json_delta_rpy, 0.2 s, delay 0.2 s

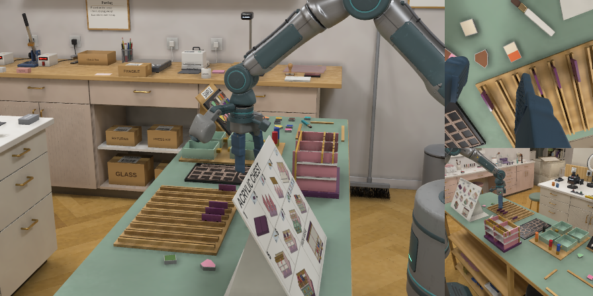R 627 -45 993, 0 0 -100, 52 85 0, 63. Base. Camera 203 1395 1522, 30 -91 -30, -95 -31 -1

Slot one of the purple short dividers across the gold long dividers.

{"arm": {"position": {"x": 16.3, "y": 29.2, "z": -4.4}, "rotation": {"roll": -0.4, "pitch": -0.1, "yaw": -11.7}}}
